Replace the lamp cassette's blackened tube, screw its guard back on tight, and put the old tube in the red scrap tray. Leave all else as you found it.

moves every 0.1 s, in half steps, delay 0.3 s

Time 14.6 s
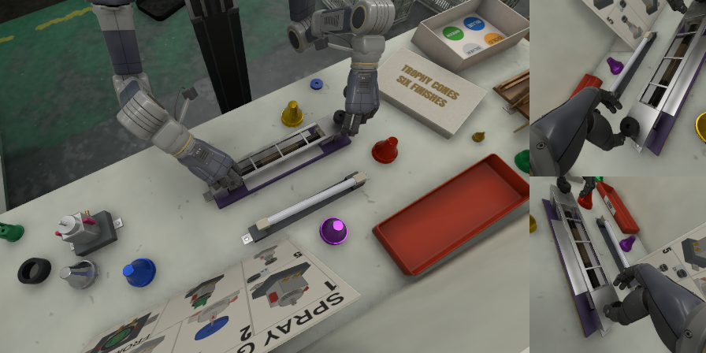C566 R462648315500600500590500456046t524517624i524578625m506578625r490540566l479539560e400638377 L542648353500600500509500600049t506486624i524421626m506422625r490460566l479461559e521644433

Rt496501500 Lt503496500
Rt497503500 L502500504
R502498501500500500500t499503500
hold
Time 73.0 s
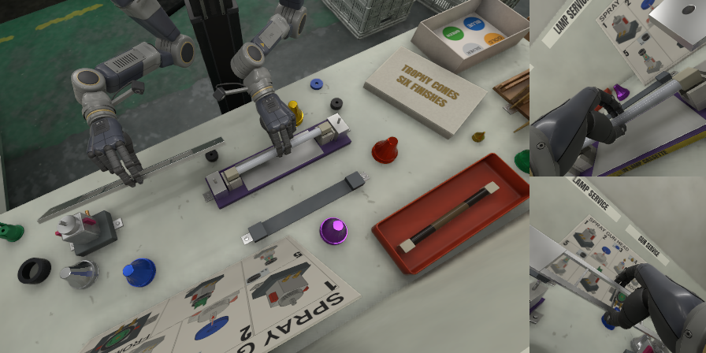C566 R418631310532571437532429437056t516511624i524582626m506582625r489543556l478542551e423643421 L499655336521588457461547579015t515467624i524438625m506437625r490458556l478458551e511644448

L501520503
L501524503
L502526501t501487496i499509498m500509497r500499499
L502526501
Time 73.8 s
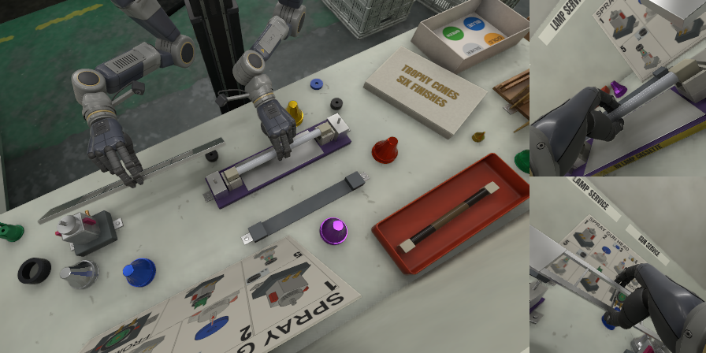C566 R418631309532571437532430436056t516511624i524582626m506582625r489543556l478542551e423643421 L499660336521588457460547579000t516455621i523441624m506444623r490457556l478458551e510644450

Lt500497499i498508497m500503499
hold
Li499506498m500502499
Lt500499500i500502500m500501500
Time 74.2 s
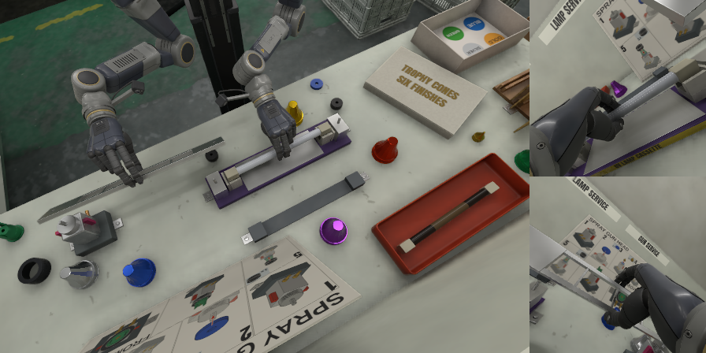C566 R418631310532571437532429437056t516511624i524582626m506582625r489543556l478542551e423643421 L499660336521588457460548579000t515456621i523442624m506445623r490457556l478458551e510644450

Lt500501500i501499500m500499500
Lt500502500i500498500m500497500
Lt500504500i500497500m500496500
L498500503500500500500t500505500i500497500m500496500
Lt500514502i500490500m500489501r500501504l500502503
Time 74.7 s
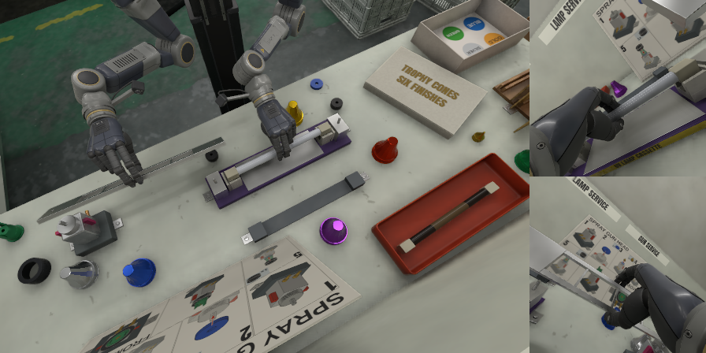C566 R418631310532571437532429437056t515511624i524582626m506582625r489543556l478542551e423643421 L499660336521588457460547579000t515456621i524440625m506444623r490457556l478458551e510644450

Lt500515503i500489501m500489502r500501503l500501503
Lt500513503i500493501r500502507l501502506
Lt500508501i500499500r500501504l501501503
Li500502500l501502504
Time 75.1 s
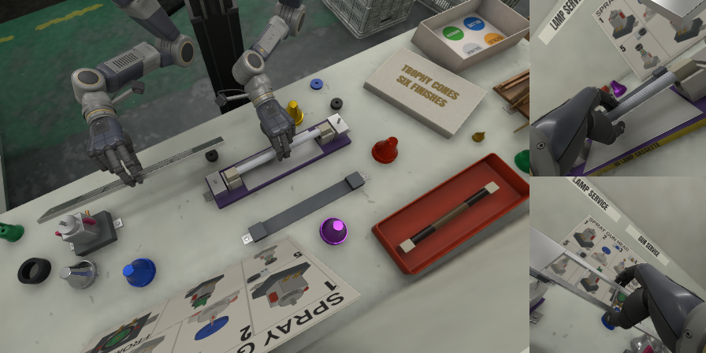C566 R418631310532571437532429437056t515511624i524582626m506582625r489543556l478542551e423643421 L499660336521588458460547579021t515468623i524431625m506433624r490458558l478459553e510644450

Lt500502500r500500502l501501503
Lr500500502
Lr500500502l500500502
Lr500500502
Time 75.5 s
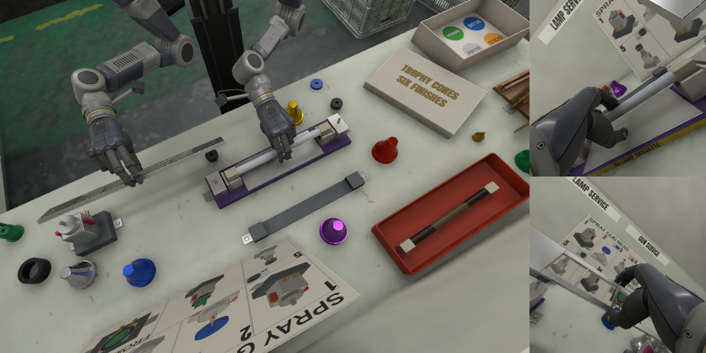C566 R418631310532571437532429437056t515511624i524582626m506582625r489543556l478542551e423643421 L499660336521588458460547579031t515476624i524430625m506430625r490459563l479461558e510644450

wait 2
R501492503
R501488503 L501496503
R501482503 L501488503
R499476504 L499476504
R501472506 L499464504
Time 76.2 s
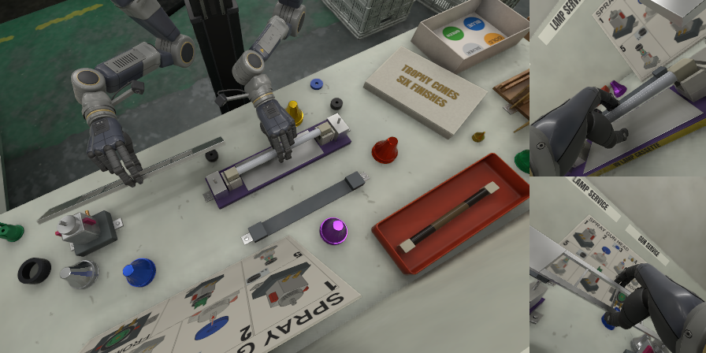C566 R418631310532571437531429436056t515511624i524582626m506582625r489543556l478542551e422643421 L499660336521588457460547579031t515476624i524430625m506430625r490459565l479461560e510644450

R502472504 L499456504
R501476503 L501458506
R501480503 L499468504
R501488503 L501480503
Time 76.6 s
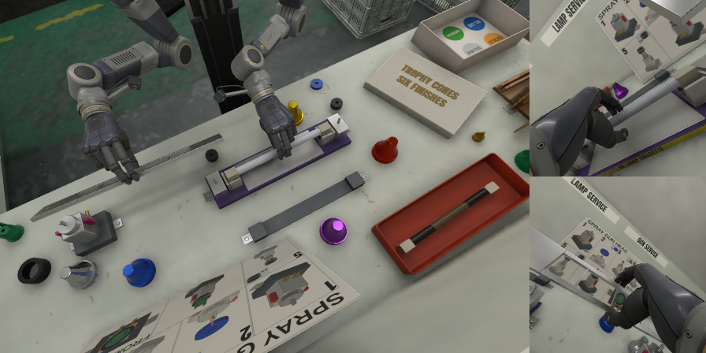C566 R418627310532571437531429437056t515511624i524582626m506582625r489543556l478542551e421643419 L499656336521588457460547579031t515476624i524430625m506430625r490459565l479461560e511644448

R501492503
hold
R499496504
hold
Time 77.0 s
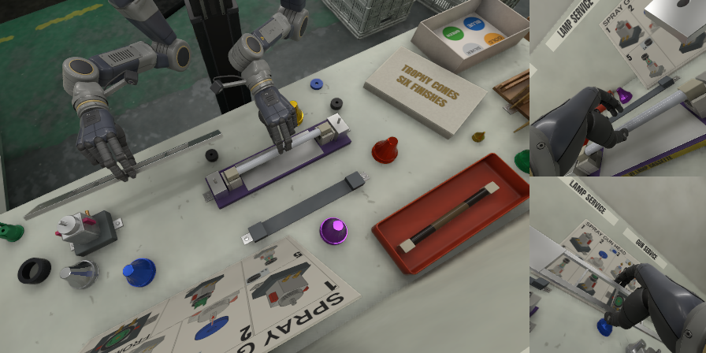C566 R418623310532571437532429437056t515511624i524582626m506582625r490543556l478542551e419644418 L499649337521588457460547579031t515476624i524430625m506430625r490459565l479461560e512644445

hold
hold
hold
L501498503
R498498503
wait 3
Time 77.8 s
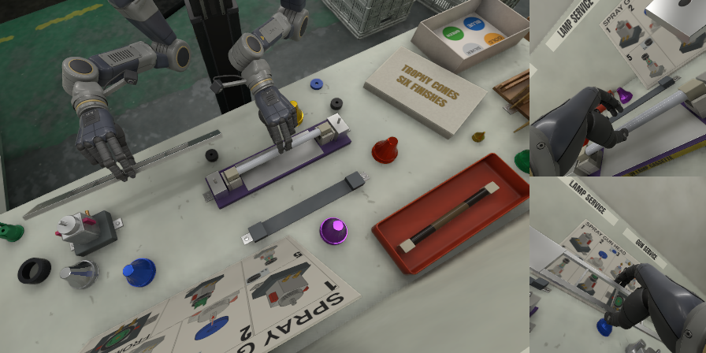C566 R418623310532571437532429437056t515511624i524582626m506582625r489543556l478542551e419644418 L499649337521588458460547579031t515476624i524430625m506430625r490459565l479461560e512644445

R484494499 L486498495504506501500t500496500i500505500m500504500
R467494492 L469496486511512502500
R451494486 L452496474517518504500t500496500i500505500m500504500
R444494483 L442496468521524505500t500496500i500505500m500504500
R441494484 L434494465523528506500i500505500m500504500e530486397
